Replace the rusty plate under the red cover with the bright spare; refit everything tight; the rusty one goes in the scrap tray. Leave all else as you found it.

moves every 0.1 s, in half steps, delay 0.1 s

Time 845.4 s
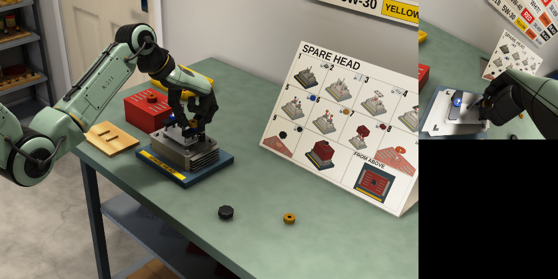C532 R489664531500600500595500531015t519541647i531573649m508577649r486551568e414636452

Rt502507498i499497499m500495498r500501500
Rt500500499i500501500m501500500r500500501
Rt500499500m500501500r500499501
Ri500501500r500499500
Rt500499500i499500500m500501500
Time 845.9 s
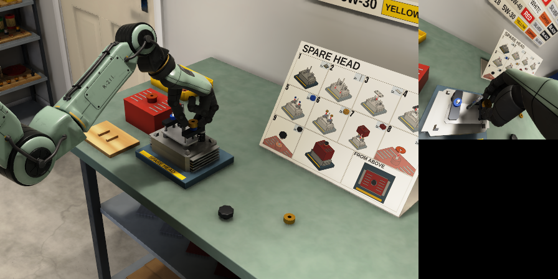C532 R489664531500600500595500531019t519539647i532575649m508579650r486551568e414636452

Rt500498500i499501500m500502500
Rt500494500i499505500m500505500r500499502
Rt500493501i499506500m500503500r500499506
Ri499506500r500498507
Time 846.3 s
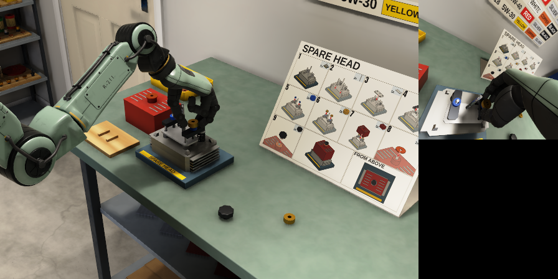C532 R489664530500600500595500531028t519534648i531580650m508583650r486550570e414636452

Rt501496501i500503500r500499507
R500482500r500499506
R500462500i501499500
R500446500i500499500
